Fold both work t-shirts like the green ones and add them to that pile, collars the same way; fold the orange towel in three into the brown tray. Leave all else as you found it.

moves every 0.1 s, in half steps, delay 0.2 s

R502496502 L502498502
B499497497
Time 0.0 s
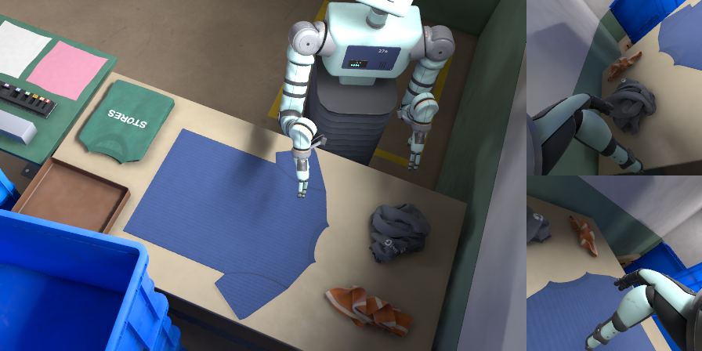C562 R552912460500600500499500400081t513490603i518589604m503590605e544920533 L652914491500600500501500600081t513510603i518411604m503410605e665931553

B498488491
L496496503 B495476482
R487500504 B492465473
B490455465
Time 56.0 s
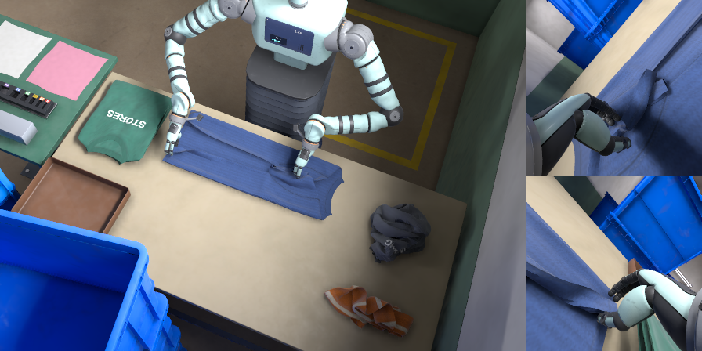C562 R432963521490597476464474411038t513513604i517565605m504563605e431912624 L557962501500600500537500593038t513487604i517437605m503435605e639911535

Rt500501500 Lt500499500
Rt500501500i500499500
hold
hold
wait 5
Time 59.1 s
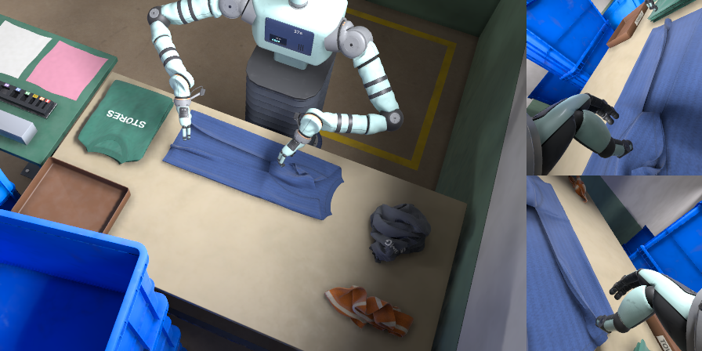C562 R448942529498599489509490401040t513513605i518565605m504566605e418889624 L541942502500600500576500565040t513487604i518434605m503434605e635900522

R572490519504472499500 L420490496500526502500
R578490520506472501500 L414490493500528502500
R582492520506474501500 L408492493500528500500
R586494519504474500500 L402494492500526500500
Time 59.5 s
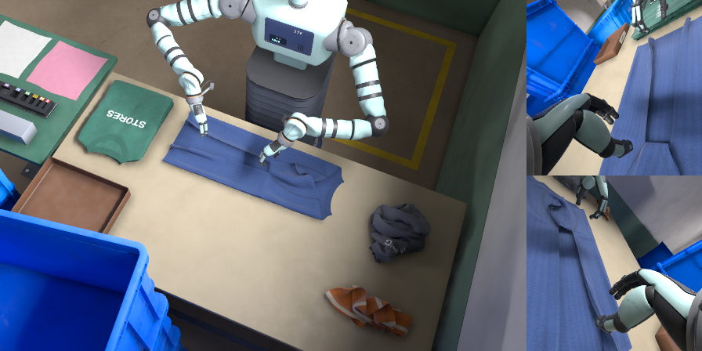C562 R463941533500600493529493405040t513513605i518565605m504566605e418888621 L524941500500600500588500548040t513487604i518434605m503434605e621901516

R588494521504474500500 L399494490500526502500
R584494520506476499500 L402494490500524502500
R578496518504478499500 L410494491498520502500
R570496517504482500500 L422496492498516502500
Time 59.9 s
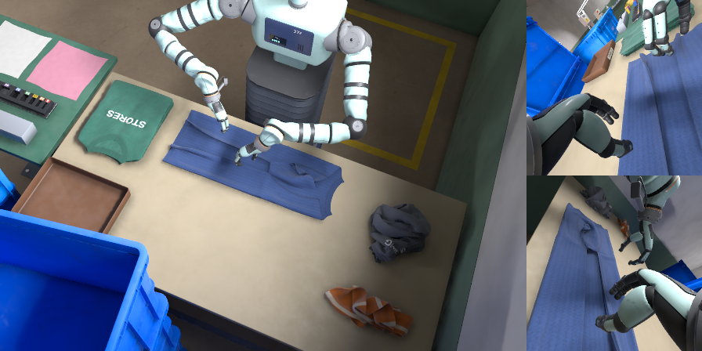C562 R482940538500600496547497412040t513513605i518565605m504566605e420892614 L502940497501600501596499529040t513487604i518434605m503434605e600899511

R563496514504484500500 L432496494500514502500
R549496510502488500500 L446496493500512502500
R537496509502492500500 L460496495500508502500
R521496507 L480496500498504502500
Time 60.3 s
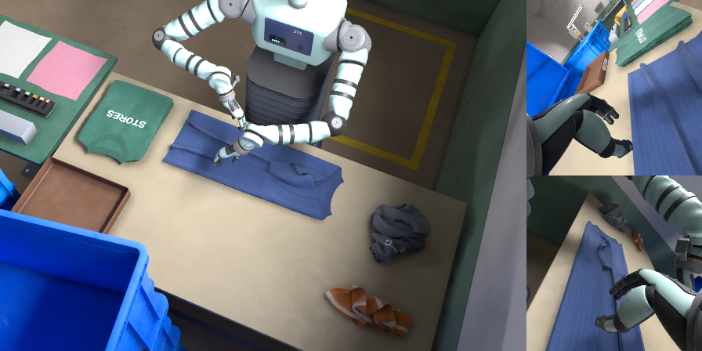C562 R496940541500600499559500419040t513513605i518565605m504566605e424897605 L485940495500600501599499516040t513487604i518434605m503434605e581895512

R510498503500498500500
hold
L504498500
B500499500
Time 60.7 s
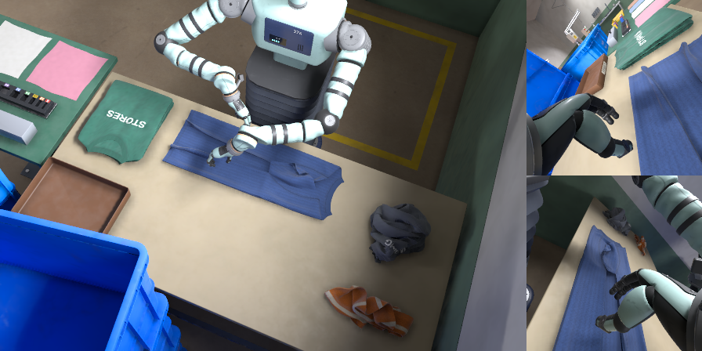C562 R500940542500600500561500421040t513513605i518565605m504566605e425898602 L480940495500600500599500513040t513487604i518434605m503434605e575894513

B500493500
B500481500
B500467500
L489498507500500498500 B500455500
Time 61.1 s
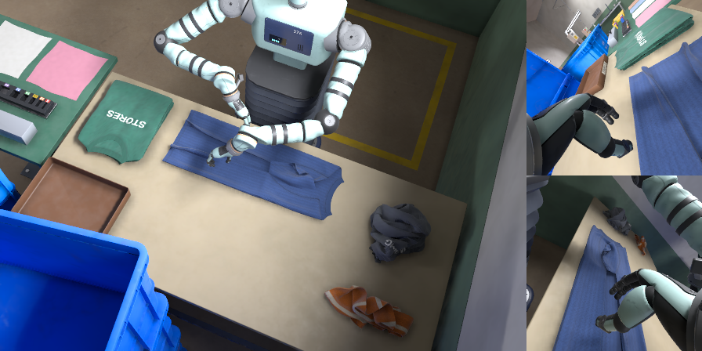C562 R499940542499600500561501421040t513513605i518565605m504566605e424898603 L479940495499600500599501514040t513487604i518434605m503434605e574894514

B500446500
B500442500
B501440499
B501442499
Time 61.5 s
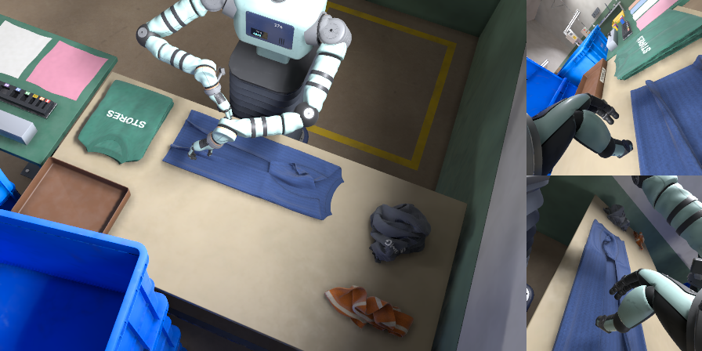C562 R478940550500600500561500421040t513513605i518565605m504566605e407898610 L459940503500600500599500514040t513487604i518434605m503434605e556894521

B500448500
B500457500
B500468500
B500482500
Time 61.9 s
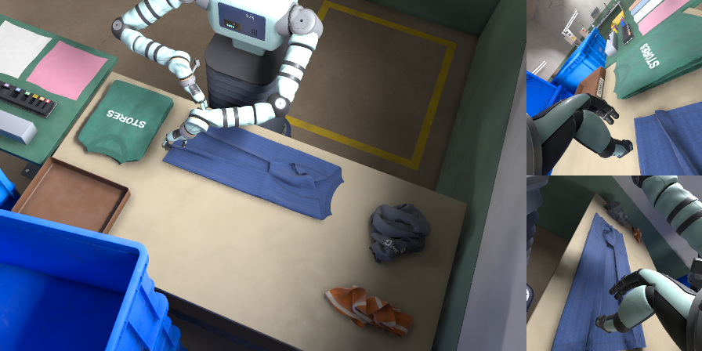C562 R455940559500600500561500421040t513513605i518565605m504566605e384898619 L436940512500600500599500513040t513487604i518434605m503434605e533894530

hold
hold
R508496499500500500500 L508496499
hold
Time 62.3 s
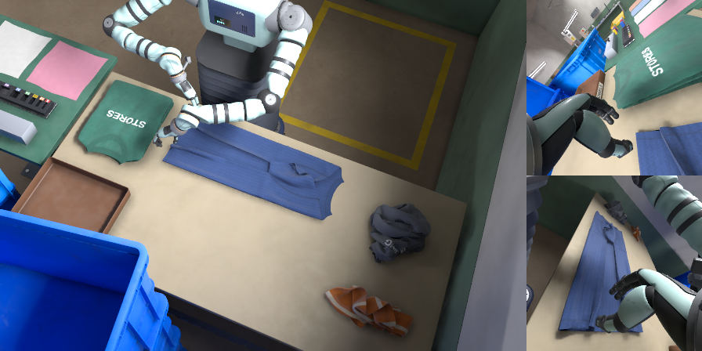C562 R449940562500600500561500421040t513513605i518565605m504566605e375899622 L430940515500600500599500513040t513487604i518434605m503434605e525894533

hold
hold
hold
hold
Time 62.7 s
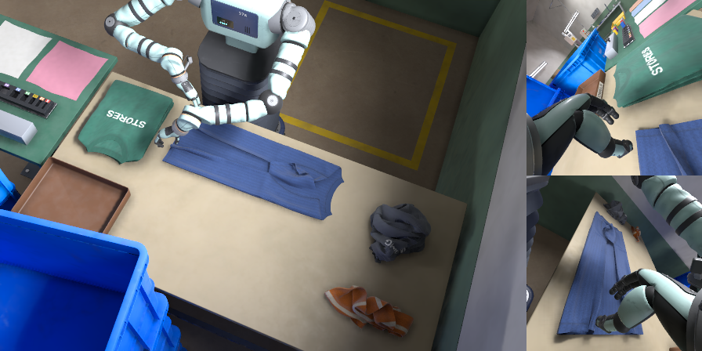C562 R450940562500600500561500421040t513513605i518565605m504566605e375898623 L430940515500600500599500513040t513487604i518434605m503434605e525894533

hold
R504510500 L504510500
R502526502 L502524502
R501540504 L502538502
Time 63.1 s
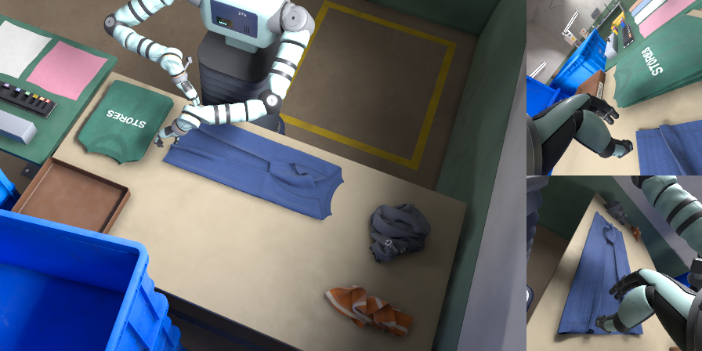C562 R450940562500600500561500421040t513513605i518565605m504566605e375898622 L430940515500600500599500513040t513487604i518434605m503434605e525894533

R501550504 L504550500
R504554502 L504554500
R506554503 L504554500
R506554503 L504552499
